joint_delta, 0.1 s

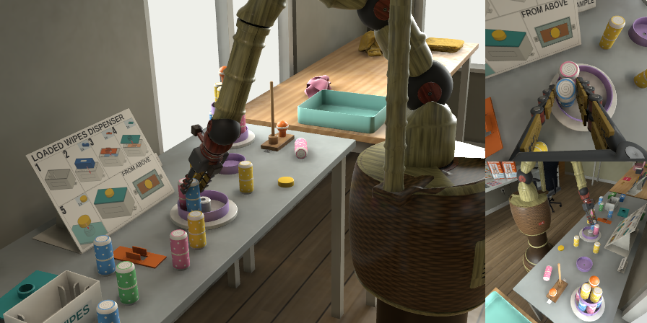R joints -45 29 28 104 73 -29 151, 551 343 118, 62 -3 -78, -5 -100 0, 38. Torso joints 281. Camera -828 1301 901, 71 -59 -39, -65 -75 -5

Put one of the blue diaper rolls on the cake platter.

R501507520486471495533497
